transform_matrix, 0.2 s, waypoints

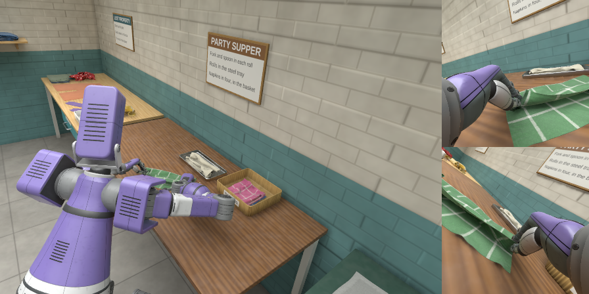R 578 -161 30, 53 0 -85, 85 10 52, 0, tips 13 41 124, 22 51 126, 4 49 125, -13 47 121. L 619 125 34, 45 -50 -74, -85 1 -52, 0, tips 14 -38 125, 22 -47 125, 3 -48 126, -12 -47 121. Base. Camera -585 -604 937, 86 20 -46, 26 -96 7
right matrix: -0.083 0.846 0.527 0.578 0.995 0.099 -0.001 -0.161 -0.053 0.525 -0.850 0.030; gripper: 0.000; thumb: 0.013 0.041 0.124; index: 0.022 0.051 0.126; middle: 0.004 0.049 0.125; ring: -0.013 0.047 0.121
left matrix: -0.271 -0.851 0.449 0.619 -0.864 0.009 -0.504 0.125 0.425 -0.525 -0.738 0.034; gripper: 0.000; thumb: 0.014 -0.038 0.125; index: 0.022 -0.047 0.125; middle: 0.003 -0.048 0.126; ring: -0.012 -0.047 0.121
base: 0.000 0.000 0.000

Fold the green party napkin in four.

right matrix: -0.084 0.849 0.522 0.581 0.995 0.099 -0.002 -0.161 -0.053 0.519 -0.853 0.037; thumb: 0.018 0.063 0.115; index: 0.019 0.035 0.119; middle: 0.005 0.043 0.122
left matrix: -0.275 -0.855 0.439 0.621 -0.857 0.011 -0.515 0.126 0.436 -0.518 -0.736 0.037; thumb: 0.016 -0.050 0.121; index: 0.020 -0.041 0.122; middle: 0.004 -0.044 0.123
